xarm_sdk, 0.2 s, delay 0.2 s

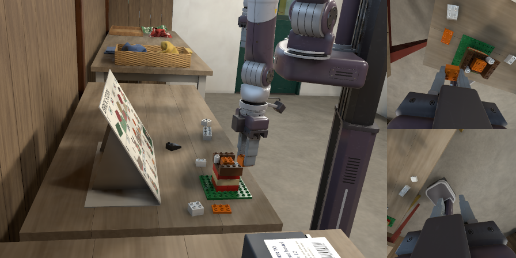R 284 -361 323, 1 -1 -100, -33 -94 0, 37. L 183 424 131, 0 1 -100, 53 -85 -1, 30. Base. Camera 142 1306 525, 19 -92 -35, -97 -23 7
right.set_servo_cartesian([284.2, -361.2, 323.3, 179.8, -0.4, -19.5])
right.set_gripper_position(338)
left.set_servo_cartesian([182.6, 424.2, 130.6, -179.3, -0.5, 31.9])
left.set_gripper_position(275)
base.move(0.0, 0.0, 0.0)

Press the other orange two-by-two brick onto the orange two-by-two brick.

right.set_servo_cartesian([285.0, -361.6, 323.0, 180.0, -0.3, -19.5])
left.set_servo_cartesian([230.4, 373.7, 129.2, -179.8, 0.0, 23.2])
left.set_gripper_position(0)
base.move(-0.2, -0.2, 0.0)
